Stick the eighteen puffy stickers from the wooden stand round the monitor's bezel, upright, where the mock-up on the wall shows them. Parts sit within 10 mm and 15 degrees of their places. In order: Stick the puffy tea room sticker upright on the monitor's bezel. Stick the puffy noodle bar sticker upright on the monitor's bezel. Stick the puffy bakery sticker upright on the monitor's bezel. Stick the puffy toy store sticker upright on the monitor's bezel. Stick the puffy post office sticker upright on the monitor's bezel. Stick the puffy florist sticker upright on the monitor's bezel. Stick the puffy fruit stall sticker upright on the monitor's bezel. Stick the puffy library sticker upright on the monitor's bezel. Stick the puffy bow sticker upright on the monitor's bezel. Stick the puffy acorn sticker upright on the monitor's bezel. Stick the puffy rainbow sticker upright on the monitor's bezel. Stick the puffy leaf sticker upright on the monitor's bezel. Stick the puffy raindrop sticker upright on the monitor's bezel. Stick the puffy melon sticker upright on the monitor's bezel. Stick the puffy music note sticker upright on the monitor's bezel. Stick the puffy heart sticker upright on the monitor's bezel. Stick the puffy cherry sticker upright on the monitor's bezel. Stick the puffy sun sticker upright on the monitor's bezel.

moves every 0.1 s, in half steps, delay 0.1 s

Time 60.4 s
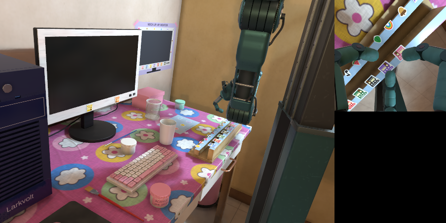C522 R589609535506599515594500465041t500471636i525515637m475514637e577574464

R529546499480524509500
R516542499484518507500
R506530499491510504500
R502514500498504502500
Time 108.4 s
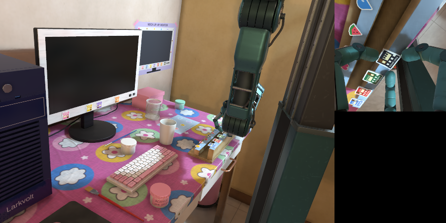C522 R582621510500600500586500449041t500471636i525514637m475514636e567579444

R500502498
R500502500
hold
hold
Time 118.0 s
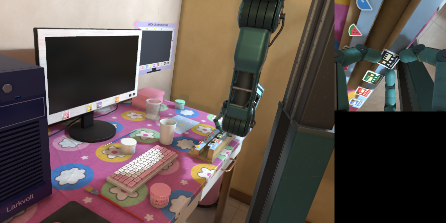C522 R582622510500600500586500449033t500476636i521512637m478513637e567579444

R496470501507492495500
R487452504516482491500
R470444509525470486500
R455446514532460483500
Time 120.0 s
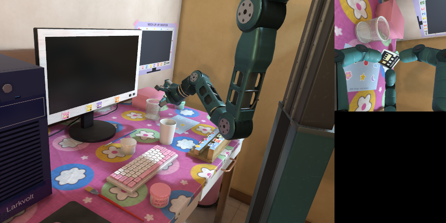C522 R503591536462532587553431549033t500476636i521512637m478513637e563580438

R408490515542458481500
R408494511542460479500
R411502506544460480500
R414512500544460480500
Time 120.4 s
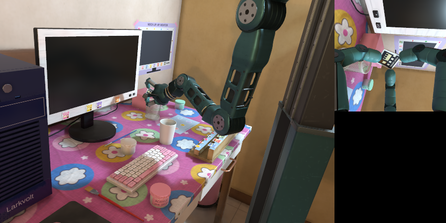C522 R482589538440512579528411535033t500476636i521512637m478513637e558579445

R423522498543462477500
R429528499541464479500
R438532503534470482500
R448534509527474485500
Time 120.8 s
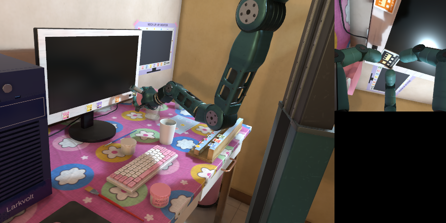C522 R466595538422501563508401511033t500476636i521512637m478513637e553578451

R459530511519478487500
R470524511514484490500
R484512507
R496504501
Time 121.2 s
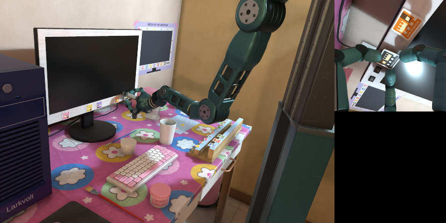C522 R459600540415500553500400500033t500476636i521512637m478513637e548576457

hold
hold
R495500503
R491500506
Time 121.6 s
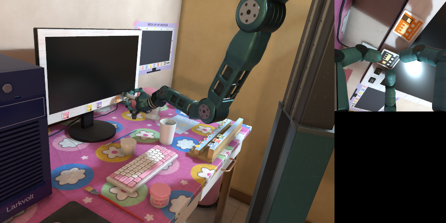C522 R459600540415500553500400500033t500476636i521512637m478513637e548575457

R491498504
hold
R500500500
hold
Rm505497497
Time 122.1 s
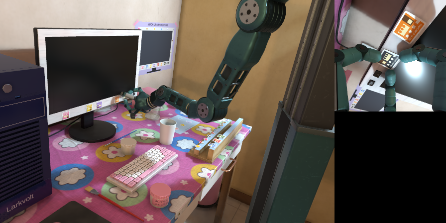C522 R458600541415500553500400500033t500475636i521512636m478513637e547575458

Rt500504498i493496497m508495495
Rt500507496i489494494m511493492
R498500502
R495500503
hold
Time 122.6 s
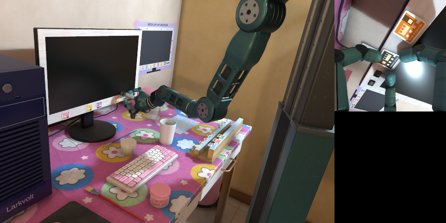C522 R458600541415500553500400500033t500476636i521512636m478513636e547575458

hold
R500502500
hold
R498500502
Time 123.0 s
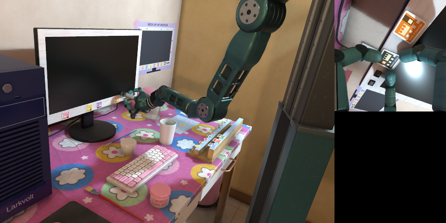C522 R458600541415500553500400500033t500476636i521512636m478513636e547575458

hold
R500500500
hold
hold
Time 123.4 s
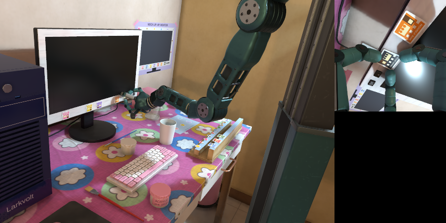C522 R458600541415500553500400500033t500476636i521512636m478513636e547575458

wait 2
Rt500504498i494497497m506496496
Rt500500501i499500500m501500500
Rt500499500i501500500m499500500
Rt500498500i502501500m498501500
hold
Rm499500500
